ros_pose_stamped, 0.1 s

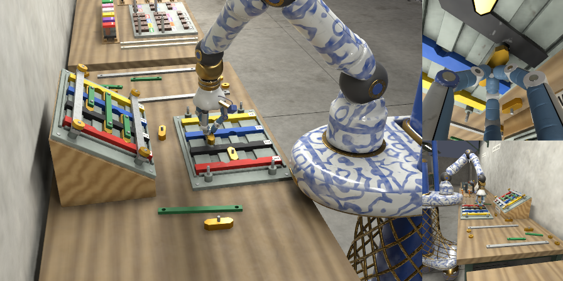R 397 -226 70, -2 -13 -99, 100 6 -2, 3, tips 0 -11 145, 8 5 145, -7 4 144. Base. Camera 621 1040 784, -15 -85 -51, -98 18 0
pose: {position: {x: 0.3966, y: -0.2257, z: 0.0696}, orientation: {x: 0.685, y: 0.726, z: -0.054, w: 0.039}}
gripper: {position: 0.0025}
thumb: {thumb_x: 0.0000, thumb_y: -0.0109, thumb_z: 0.1455}
index: {index_x: 0.0078, index_y: 0.0048, index_z: 0.1445}
middle: {middle_x: -0.0066, middle_y: 0.0038, middle_z: 0.1443}
base: {forward: 0.0000, left: 0.0000, turn_left: 0.000}

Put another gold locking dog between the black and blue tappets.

pose: {position: {x: 0.3969, y: -0.2247, z: 0.0654}, orientation: {x: 0.684, y: 0.726, z: -0.054, w: 0.040}}
gripper: {position: 0.0000}
thumb: {thumb_x: 0.0000, thumb_y: -0.0007, thumb_z: 0.1399}
index: {index_x: -0.0032, index_y: -0.0031, index_z: 0.1375}
middle: {middle_x: 0.0036, middle_y: -0.0038, middle_z: 0.1373}
